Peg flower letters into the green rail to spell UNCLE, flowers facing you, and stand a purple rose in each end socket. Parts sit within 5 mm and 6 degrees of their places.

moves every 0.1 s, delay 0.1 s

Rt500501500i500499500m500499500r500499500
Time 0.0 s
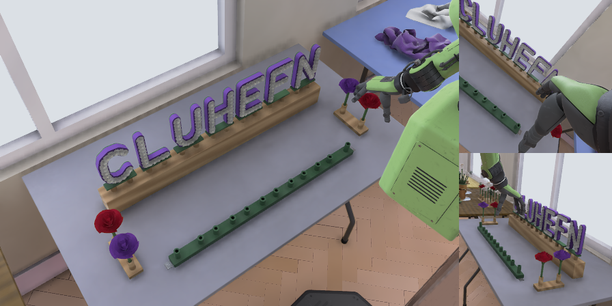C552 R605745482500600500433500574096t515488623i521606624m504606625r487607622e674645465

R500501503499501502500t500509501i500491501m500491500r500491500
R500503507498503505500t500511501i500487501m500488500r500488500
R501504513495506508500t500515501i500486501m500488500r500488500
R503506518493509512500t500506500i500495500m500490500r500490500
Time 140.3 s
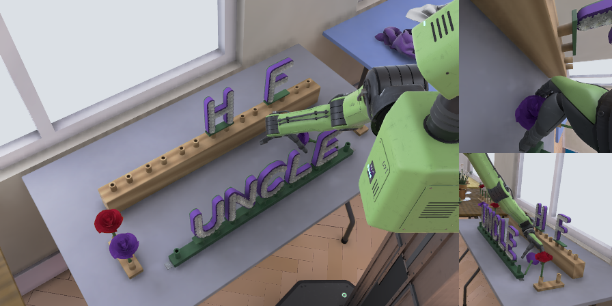C552 R567816511566574486510509599096t515491624i521602626m504603625r488604622e579728461

hold
hold
hold
Rt500510501i500494500m500492500r500492500
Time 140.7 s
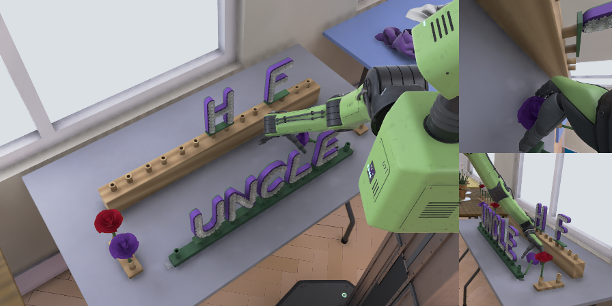C552 R566817511567573485510511599096t515491624i521602626m504603625r488604622e576728460

Rt500514501i500491500m500488500r500489500
Ri500490499m500488500r500489500
Rt500509499i500491499m500488500r500489500
Rt500509500i500489500m500488500r500489500
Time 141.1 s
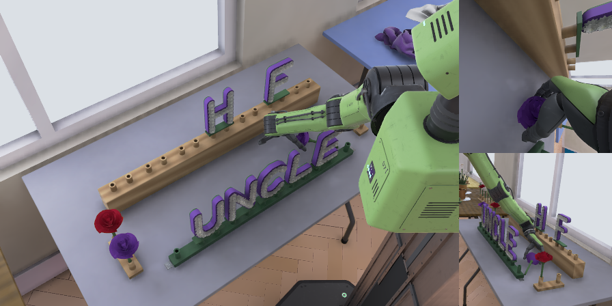C552 R566817511567573485510511599073t515504625i521591625m504591625r488593622e576728460

Rt501500500i500499500m500501500r500494500
Rt500503501i500499501m500503500
hold
Rt500506500i500496500m500499500r500498500
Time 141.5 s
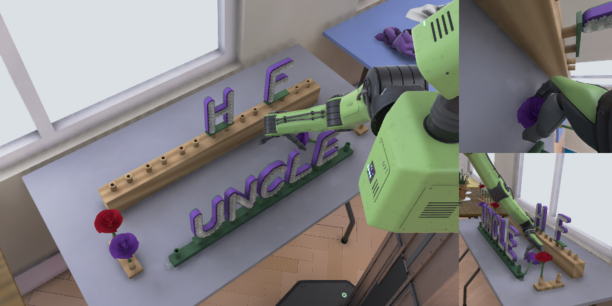C552 R566817511567573485510511599068t515506625i521589626m504588625r488585622e576728460

Ri500495500
hold
Ri500495500m500499500
Rt500504500m500499500r500499500
R500498499
R500496498500499499500
R499493498501497500500
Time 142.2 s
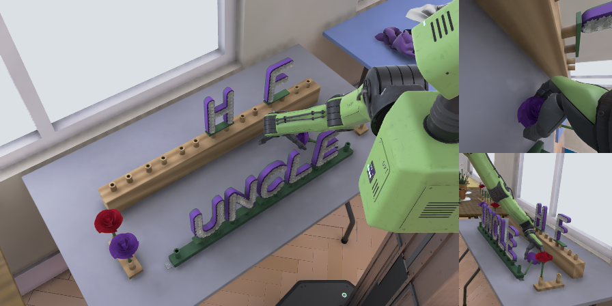C552 R566816511567573486509511599064t515508625i521587625m504586625r488582622e577728460

R499489498501493501500t501505500i499495500m500498500r500499500
R500487500502489503500
R501487502502486506500
R502486506502484508500
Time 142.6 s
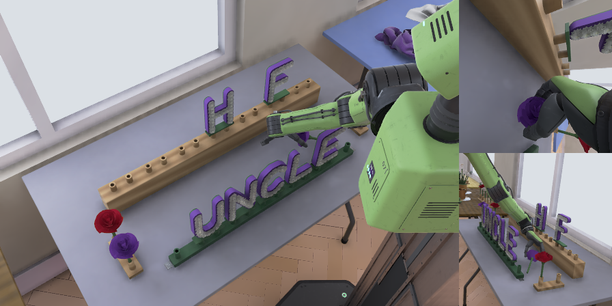C552 R566812511566575495498509600062t515509625i521587625m504585625r488582622e585727462

R503485508502483509500
R503485508501482509500t500505500i500495500m500499500r500498500
R503485508500483509500
R502485509499483509500
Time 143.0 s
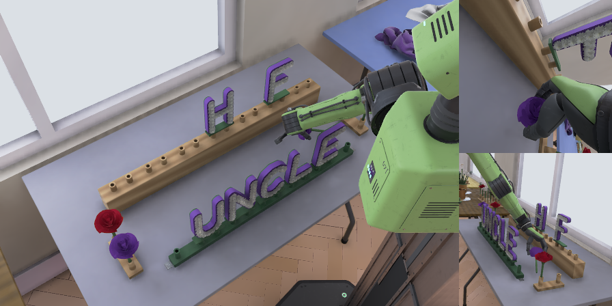C552 R567806515555582513472504596061t515510625i521586625m504584626r488581622e601718468

R501485509498483509500
R500487509496483509500
R500488509495484508500
R499490510493484508500t500505499i500495500m500499499r500499500
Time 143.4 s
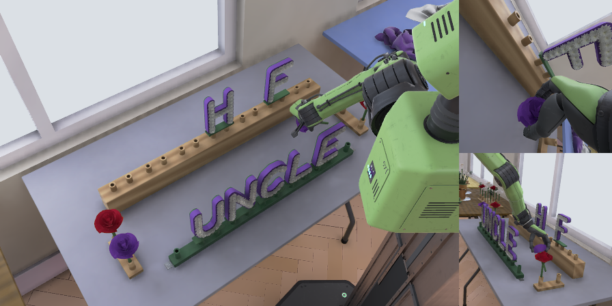C552 R567800519540589521449502586060t515510625i521586625m504584626r488580622e609704477

R498491510491485508500
R497491511489486507500
R496492511487487506500t499505500i500495500m500498500r500498500
R495492511486488505500
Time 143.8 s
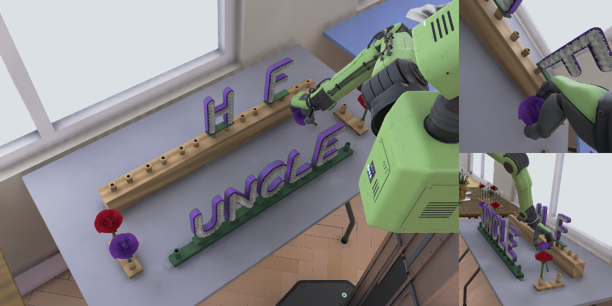C552 R565797523526595516432506573056t515512624i521584625m504583625r488579622e608688486

R495492510485489505500r500498500
R496491508485490505500t501505500i500495500
R497490505484491505500
R498489501484491505500
